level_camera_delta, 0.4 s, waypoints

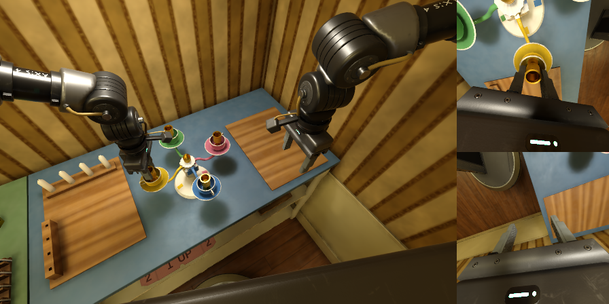R 174 450 319, 0 100 0, -39 0 92, 70. L -245 563 344, 0 100 0, 7 0 -100, 30. Base. Camera 1530, 0 80 60, 100 0 0

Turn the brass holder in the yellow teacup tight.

R500500500 L500500500500605500470 B500500500
